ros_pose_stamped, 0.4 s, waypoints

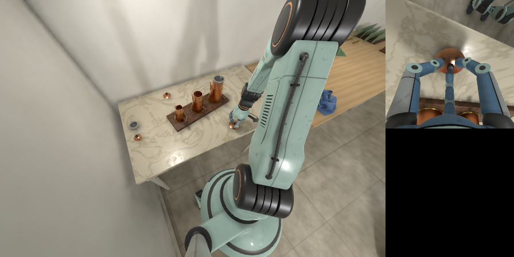R 319 -248 32, -1 0 -100, 16 99 0, 26, tips 0 -21 146, 18 10 147, -18 10 147. Base. Camera 30 181 701, 47 -22 -86, -42 -91 0
pose: {position: {x: 0.3192, y: -0.2483, z: 0.0318}, orientation: {x: -0.082, y: -0.997, z: -0.001, w: 0.005}}
gripper: {position: 0.0260}
thumb: {thumb_x: 0.0000, thumb_y: -0.0214, thumb_z: 0.1463}
index: {index_x: 0.0180, index_y: 0.0104, index_z: 0.1467}
middle: {middle_x: -0.0182, middle_y: 0.0101, middle_z: 0.1470}
base: {forward: 0.0000, left: 0.0000, turn_left: 0.000}

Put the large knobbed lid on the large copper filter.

pose: {position: {x: 0.3193, y: -0.2484, z: 0.0319}, orientation: {x: -0.082, y: -0.997, z: -0.001, w: 0.005}}
gripper: {position: 0.0084}
thumb: {thumb_x: 0.0000, thumb_y: -0.0137, thumb_z: 0.1465}
index: {index_x: 0.0095, index_y: 0.0053, index_z: 0.1464}
middle: {middle_x: -0.0091, middle_y: 0.0051, middle_z: 0.1466}
